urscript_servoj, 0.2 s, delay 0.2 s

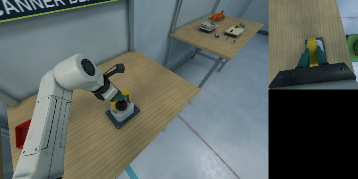R joints -74 66 80 95 -91 -86 -123, 787 98 1014, 12 -46 -88, -97 -25 0, 27. Torso joints 477. Base. Head -26 51. Camera 511 161 1393, 57 -28 -78, -45 -90 0
servoj([-1.2853, 1.1602, 1.3951, 1.6656, -1.5834, -1.4982, -2.1520])
rq_move(182)
set_torso([0.477])
set_base([0.000, 0.000, 0.0000])
set_head([-0.4618, 0.8868])

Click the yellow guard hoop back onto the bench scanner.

servoj([-1.2889, 1.1567, 1.3980, 1.6678, -1.5823, -1.4990, -2.1504])
rq_move(254)
set_base([0.000, 0.000, 0.0001])
set_head([-0.4631, 0.8865])
